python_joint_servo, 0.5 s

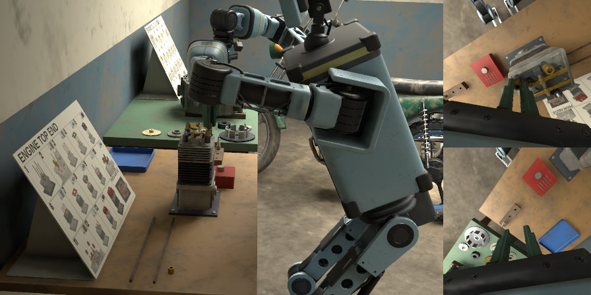R joints 155 69 -108 122 111 -98 89, 390 -329 316, 0 0 -100, 60 80 0, 25. L joints 126 8 -88 99 -80 92 -129, 408 -41 249, 0 0 -100, 66 75 0, 13. Torso joints 412. Base. Camera 292 1693 760, 4 -95 -32, -100 -6 3
right.servo_j([2.698, 1.198, -1.881, 2.126, 1.936, -1.718, 1.559])
right.gripper.move(0.025)
left.servo_j([2.202, 0.133, -1.536, 1.735, -1.388, 1.599, -2.255])
left.gripper.move(0.013)
torso.move(0.412)
base.move(0.000, 0.000, 0.000)

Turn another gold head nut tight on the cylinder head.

left.servo_j([2.183, 0.132, -1.517, 1.735, -1.404, 1.618, -2.540])
left.gripper.move(0.000)
